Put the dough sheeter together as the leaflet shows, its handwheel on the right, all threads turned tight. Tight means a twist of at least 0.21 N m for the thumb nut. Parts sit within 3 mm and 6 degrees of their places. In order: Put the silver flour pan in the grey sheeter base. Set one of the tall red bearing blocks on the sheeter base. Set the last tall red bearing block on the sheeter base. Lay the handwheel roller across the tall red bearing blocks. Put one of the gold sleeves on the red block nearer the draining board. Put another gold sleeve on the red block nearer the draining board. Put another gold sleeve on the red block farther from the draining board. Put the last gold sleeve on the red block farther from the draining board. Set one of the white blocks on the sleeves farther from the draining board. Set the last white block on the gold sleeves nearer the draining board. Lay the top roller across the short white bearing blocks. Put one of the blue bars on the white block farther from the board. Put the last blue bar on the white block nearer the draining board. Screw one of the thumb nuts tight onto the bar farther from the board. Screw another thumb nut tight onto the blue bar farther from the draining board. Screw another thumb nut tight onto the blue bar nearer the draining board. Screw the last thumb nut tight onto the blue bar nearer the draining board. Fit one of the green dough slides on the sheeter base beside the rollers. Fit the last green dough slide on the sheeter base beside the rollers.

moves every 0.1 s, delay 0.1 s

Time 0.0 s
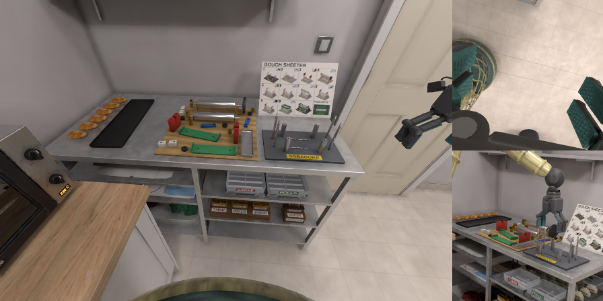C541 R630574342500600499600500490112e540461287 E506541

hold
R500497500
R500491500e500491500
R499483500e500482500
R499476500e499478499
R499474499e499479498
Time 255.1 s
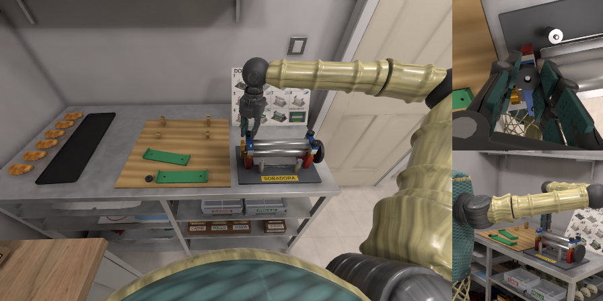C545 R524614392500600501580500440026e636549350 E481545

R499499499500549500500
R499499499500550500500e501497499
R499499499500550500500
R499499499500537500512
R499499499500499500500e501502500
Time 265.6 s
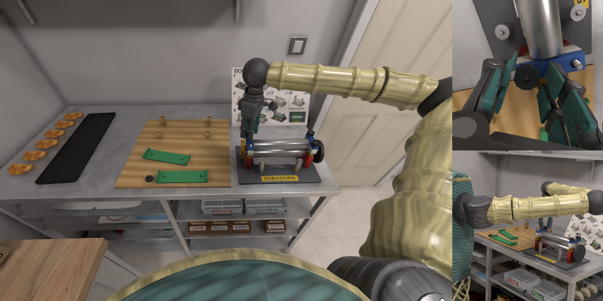C545 R524615392500600501453501412038e637557351 E481545

R500499499500521500482e500501500
R499499499500541500500
R499500500500548500500e500500500
R499500499500549500500
R499500499500549500500e500499500
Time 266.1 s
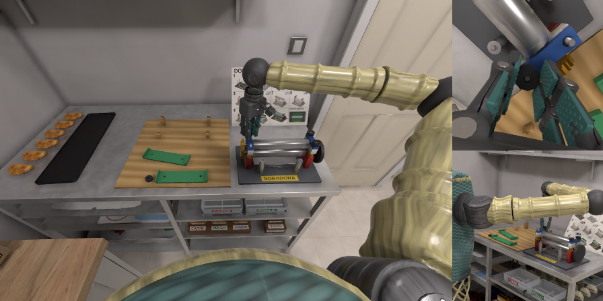C545 R524614392500600501408500461026e637556351 E481545

R499500499500549500493
R499500499500549500500e500498500
R499500499500549500504
R499500499500549500500e500499500
R499500499500549500500
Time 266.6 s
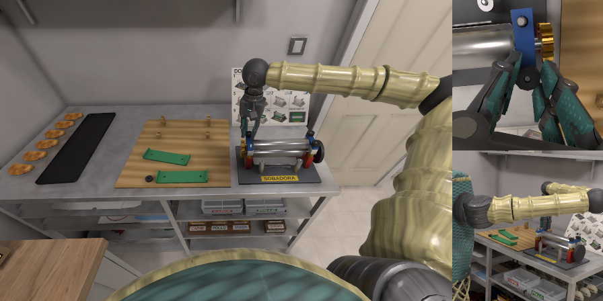C545 R524615392500600501414500551026e637556351 E481545

R499500499500549501500
R499500499500549501500e500498499
R499500499500549500500
R499500499500549500500e500499500
R499500499500549500500
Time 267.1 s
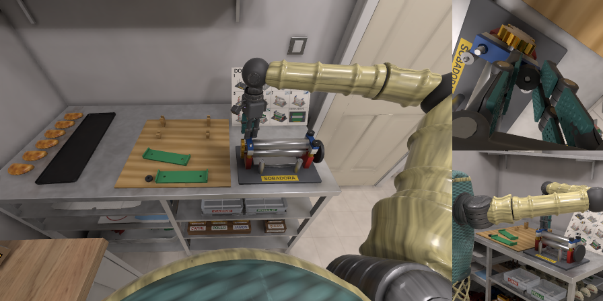C545 R524615392500600501490499600026e637554351 E481545

R499500499500549500500e502499499
R499500499500549500500
R499500499500549500500e501498499
R499500499500549500500
R499500499500549500500e502499499
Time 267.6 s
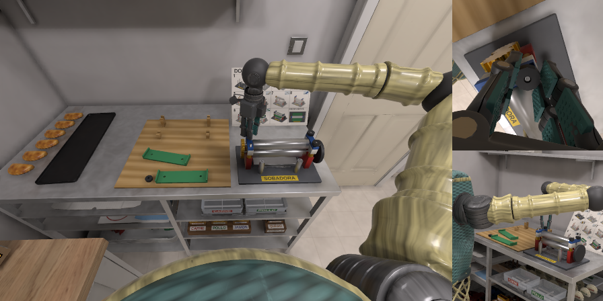C545 R524614392500600501575499567026e637552351 E481545

R499500499500549500500
R499500499500549500500e501497499
R499500499500550500500
R499500499500548500500e502500499
R499500499500536500500
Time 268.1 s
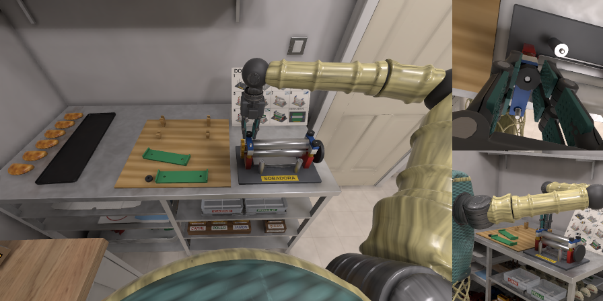C545 R524615392500600501598500481026e637551350 E481545

R499500499500523500500
R499500499500512500500
R499500499500505500500
hold
hold
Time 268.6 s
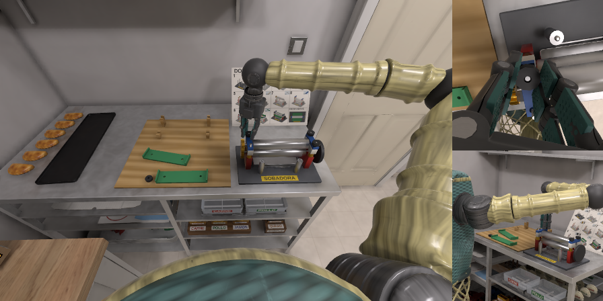C545 R524615392500600501592500460025e636550350 E481545

R499500499500509500500
R499500499500516501500
R499499499500512501500
R499499499500505500500
hold
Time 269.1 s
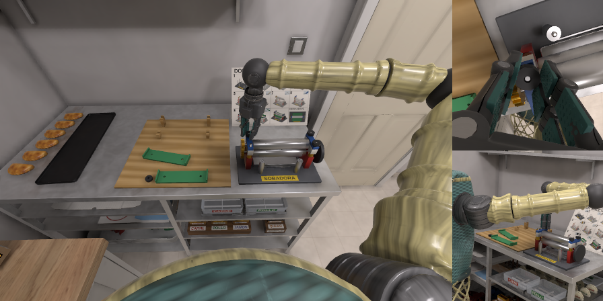C545 R524615392500600501585501447025e637549350 E481545

hold
R499499499500501500513
hold
hold
hold
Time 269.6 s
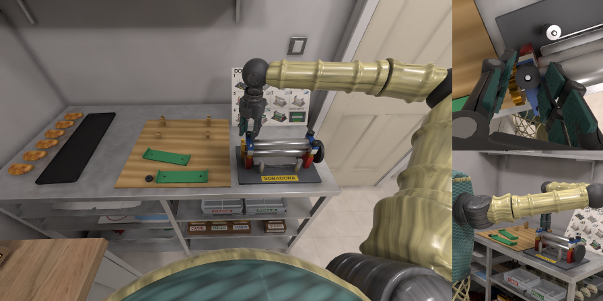C545 R524615392500600501584501446038e637549350 E481545

R500496500
R500488500
R496483499500498500500e498497501
R491483497500495500500
R482488494500490500503
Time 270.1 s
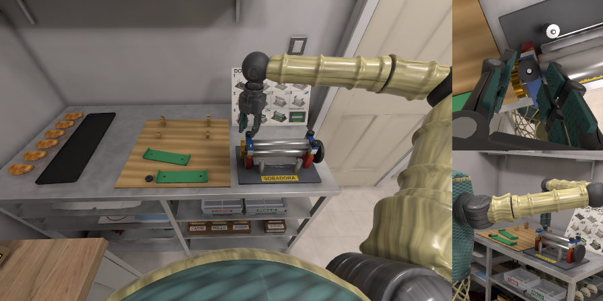C545 R522609391500600501586501449038e636548351 E481545

R471493491500483500500
R460498488500476500500e470492521
R451503486500471500500e464494525
R447507485500468500500e457495527
R446509484500468500500e453497527
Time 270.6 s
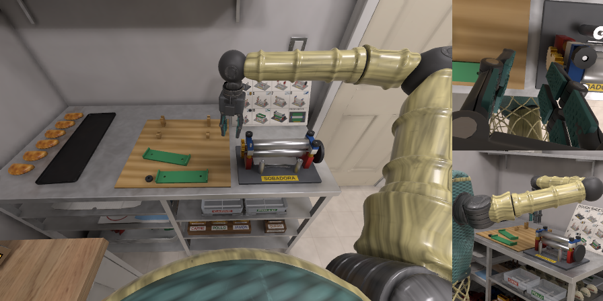C545 R500608385500600501600500494041e618543362 E481545

R446511484500468500500e454498525
R446512484500467501500e452499523
R447513484499468501500e450504522
R447515485500468500500e449507521
R447517485500468501500e447507518
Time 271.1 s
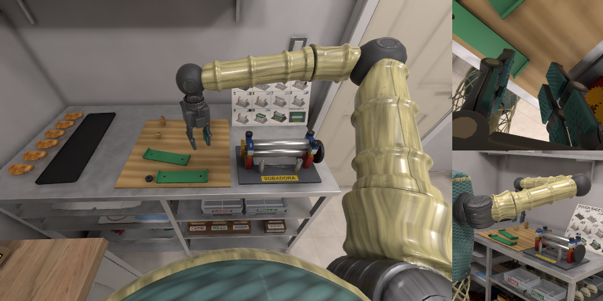C545 R471616376500600500585499553041e590544375 E481545

R447517484500468501500e447508515
R447518484500468501500e446510513
R447520484500468501500e444513511
R447522485500468501500e445516509
R448525485501468501500e444517506
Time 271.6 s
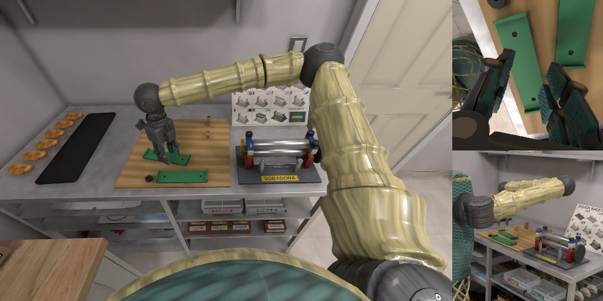C545 R442626367500600499538500593041e559550382 E481545

R452526486501471501500e451519504
R460527488500476501500e459520502
R472525493500483501500e469515500
R485519497501490501500e483512500
R494512499501496501500
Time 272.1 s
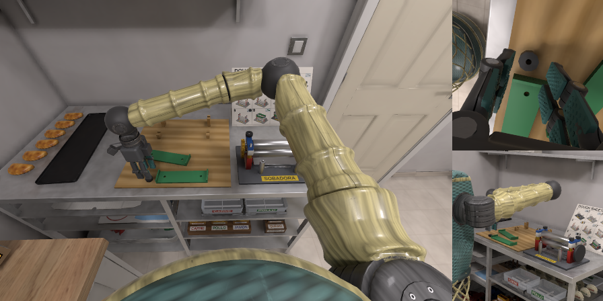C545 R423640362500600500499500600041e539559383 E481545

R499505500500499500500
R500501500500500500500
hold
hold
hold
hold
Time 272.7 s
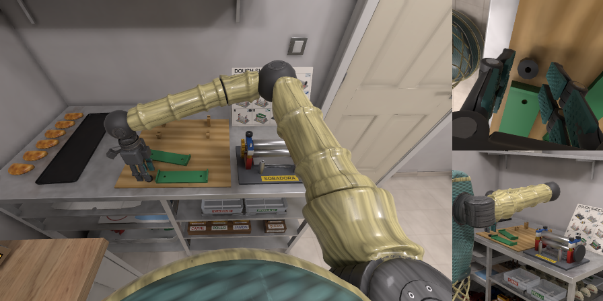C545 R422641362500600500498500600041e538560383 E481545

R501500500
hold
hold
hold
R500504500
R500509500
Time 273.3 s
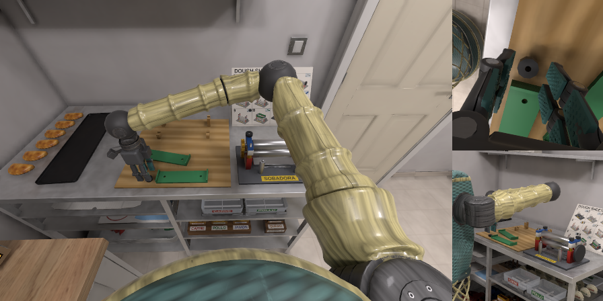C545 R422641362500600500498500600041e539560383 E481545

R500514500501499500500
R500517500e498511501
R500514500
R500509500500500500476
R500504500
